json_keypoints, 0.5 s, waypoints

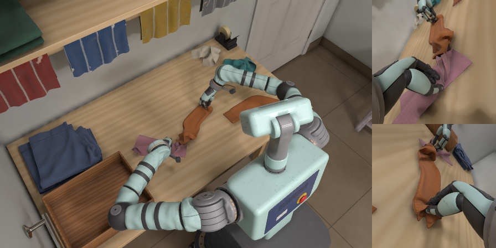R 568 -163 823, 0 -1 -100, 13 99 -1, 0, tips 13 31 105, 18 42 106, 4 42 105. L 475 133 815, 1 -2 -100, -71 71 -2, 10, tips 13 -28 105, 18 -51 105, 4 -51 105. Base. Camera -114 496 2052, 44 -35 -83, -60 -80 2
{"right": {"points": [567.3, -161.8, 943.1, 566.2, -172.6, 823.2, 568.8, -152.8, 823.0], "thumb": [12.7, 31.4, 105.5], "index": [18.3, 42.1, 105.5], "middle": [3.5, 42.3, 105.3]}, "left": {"points": [473.2, 134.9, 934.5, 463.8, 143.6, 814.2, 485.3, 122.1, 814.8], "thumb": [13.0, -27.9, 104.6], "index": [18.1, -51.0, 105.0], "middle": [3.6, -50.8, 105.0]}, "base": [0.0, 0.0, 0.000]}

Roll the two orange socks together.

{"right": {"points": [570.0, -174.7, 943.2, 568.9, -185.1, 823.2, 572.3, -165.4, 823.1], "thumb": [17.9, 69.0, 84.5], "index": [14.5, 17.5, 92.3], "middle": [4.3, 30.8, 98.7]}, "left": {"points": [473.4, 134.8, 933.1, 463.5, 144.0, 812.8, 485.6, 121.9, 813.4], "thumb": [13.1, -28.0, 104.5], "index": [18.1, -51.0, 106.0], "middle": [2.6, -51.8, 107.0]}}
